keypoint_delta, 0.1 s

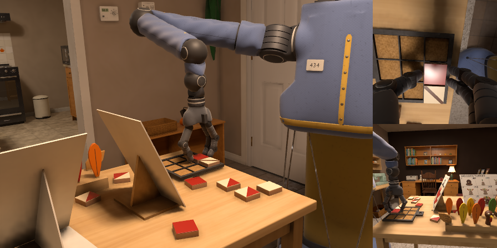R 28 397 1182, 1 100 1, 81 -2 59, 57, tips 0 -39 177, 15 40 178, -15 39 178. Camera 435, -1 23 97, 100 4 0

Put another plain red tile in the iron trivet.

R500484499495501496505501503t500496500i500502500m500503500
